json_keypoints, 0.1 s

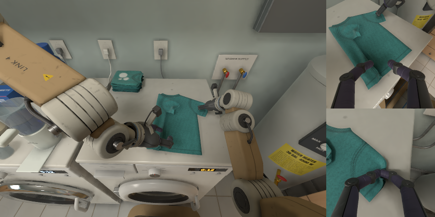R 574 -181 13, 63 15 -77, 24 -97 1, 0, tips 0 -6 143, 0 5 143. L 355 13 93, 51 -46 -73, -67 -75 1, 30, tips 0 23 146, 0 -23 147. Base. Head 3 46. Camera 105 4 478, 69 4 -72, 5 -100 0
{"right": {"points": [499.3, -199.0, 105.0, 571.9, -171.2, 13.0, 576.7, -190.7, 13.1], "thumb": [0.0, -5.5, 142.9], "index": [0.0, 4.9, 142.8]}, "left": {"points": [293.8, 67.8, 180.6, 337.9, -5.8, 93.0, 371.2, 31.5, 92.7], "thumb": [0.0, 23.4, 145.8], "index": [0.0, -23.3, 146.8]}, "base": [0.0, 0.0, 0.000], "head": [0.051, 0.799]}

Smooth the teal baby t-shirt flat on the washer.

{"right": {"points": [499.3, -197.6, 102.7, 571.6, -169.8, 10.5, 576.4, -189.2, 10.6], "thumb": [0.0, 14.7, 131.1], "index": [0.0, -23.8, 124.0]}, "left": {"points": [294.0, 67.9, 180.5, 338.1, -5.7, 93.0, 371.3, 31.5, 92.6], "thumb": [0.0, 23.7, 146.2], "index": [0.0, -23.4, 147.0]}, "base": [0.1, -0.2, 0.000]}
